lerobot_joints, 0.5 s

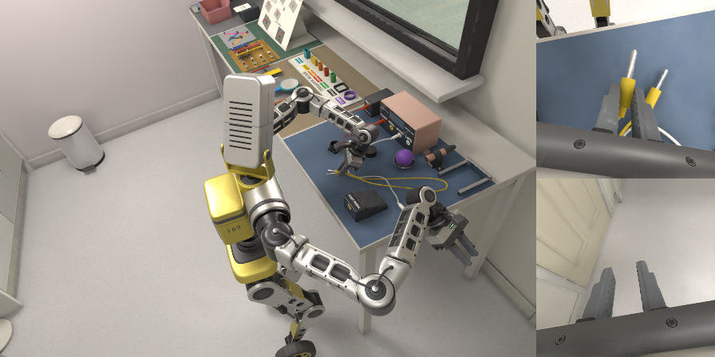R joints 91 57 -79 101 -138 108 91, 523 -417 192, 37 -66 -65, -87 -49 0, 27. L joints 97 26 -104 89 -64 101 -138, 384 133 56, -46 16 -87, 32 95 0, 14. Torso joints 421. Base. Camera 15 -810 1153, 6 68 -73, 95 -27 -18
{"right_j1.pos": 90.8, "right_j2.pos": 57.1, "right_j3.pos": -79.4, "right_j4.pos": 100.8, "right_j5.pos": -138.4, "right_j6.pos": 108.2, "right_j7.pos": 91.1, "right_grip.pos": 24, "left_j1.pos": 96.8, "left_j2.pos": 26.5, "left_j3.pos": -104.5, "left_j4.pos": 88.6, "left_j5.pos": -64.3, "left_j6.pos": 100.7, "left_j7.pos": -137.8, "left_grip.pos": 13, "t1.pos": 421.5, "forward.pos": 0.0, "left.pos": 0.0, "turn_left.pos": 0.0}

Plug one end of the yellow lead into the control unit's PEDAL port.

{"right_j1.pos": 90.8, "right_j2.pos": 57.1, "right_j3.pos": -79.4, "right_j4.pos": 100.8, "right_j5.pos": -138.4, "right_j6.pos": 108.3, "right_j7.pos": 91.0, "right_grip.pos": 24, "left_j1.pos": 97.5, "left_j2.pos": 30.9, "left_j3.pos": -102.6, "left_j4.pos": 86.5, "left_j5.pos": -58.8, "left_j6.pos": 98.0, "left_j7.pos": -122.9, "left_grip.pos": 0, "t1.pos": 420.9, "forward.pos": -0.1, "left.pos": 0.0, "turn_left.pos": 0.0}
